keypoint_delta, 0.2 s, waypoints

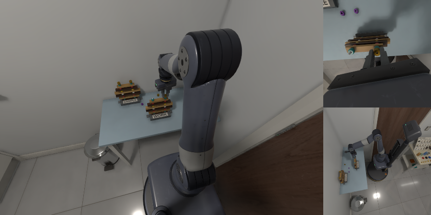R 23 524 497, 0 100 0, 91 0 42, 19. Base. Head -14 53. Camera 719, 0 79 61, 100 0 0

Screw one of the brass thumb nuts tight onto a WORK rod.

R500500500493501476509501522 B500500500
